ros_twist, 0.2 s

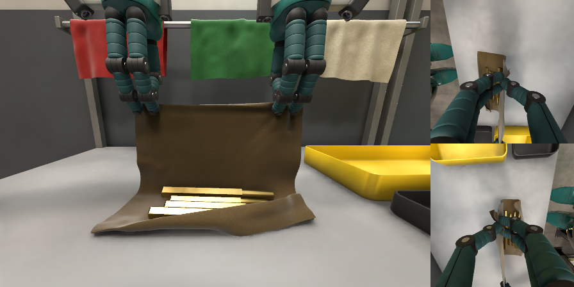R 414 -98 144, 0 0 -100, -100 0 0, 0, tips 0 -8 145, 12 2 146, -12 3 146. L 416 98 146, 0 0 -100, 100 -1 0, 0, tips 0 5 146, 12 -5 147, -12 -6 148. Base. Head 0 13. Camera 193 0 135, 98 0 -22, 0 -100 0

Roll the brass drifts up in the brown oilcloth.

right_twist: {linear: {x: 0.110, y: -0.001, z: -0.035}, angular: {x: 0.00, y: 0.00, z: 0.00}}
right_gripper: {position: 0.000}
right_thumb: {thumb_x: 0.000, thumb_y: 0.000, thumb_z: 0.000}
right_index: {index_x: 0.000, index_y: 0.000, index_z: 0.000}
right_middle: {middle_x: 0.000, middle_y: 0.000, middle_z: 0.000}
left_twist: {linear: {x: 0.110, y: -0.001, z: -0.037}, angular: {x: 0.00, y: 0.00, z: 0.00}}
left_gripper: {position: 0.000}
left_thumb: {thumb_x: 0.000, thumb_y: 0.000, thumb_z: 0.000}
left_index: {index_x: 0.000, index_y: 0.000, index_z: 0.000}
left_middle: {middle_x: 0.000, middle_y: 0.000, middle_z: 0.000}
cmd_vel: {linear: {x: 0.000, y: 0.000}, angular: {z: 0.00}}
head: {pan: 0.00, tilt: 0.00}
